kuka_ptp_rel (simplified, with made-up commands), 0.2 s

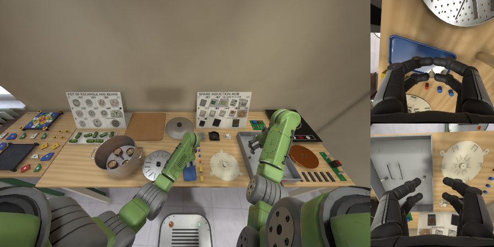R joints 30 -12 77 47 121 147 1, 455 -412 202, 0 0 -100, 0 100 0, 43, tips 18 -30 146, 18 30 146, -18 30 146, -18 -30 146. L joints -31 1 35 62 134 126 7, 450 -16 45, -3 6 -100, 94 35 0, 0, tips 19 7 130, 18 -5 131, -18 -13 131, -18 12 131. Torso joints 847. Base. Head 0 49. Camera 111 -2 831, 65 0 -76, 0 -100 0

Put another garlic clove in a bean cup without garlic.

R: PTP_REL {A1 -0.01, A2 0.06, A3 -0.05, A4 -0.03, A5 0.01, A6 -0.02, A7 0.02}
R: GRIP(43.6)
L: PTP_REL {A1 0.00, A2 -0.41, A3 0.99, A4 0.28, A5 -0.89, A6 1.42, A7 -0.92}
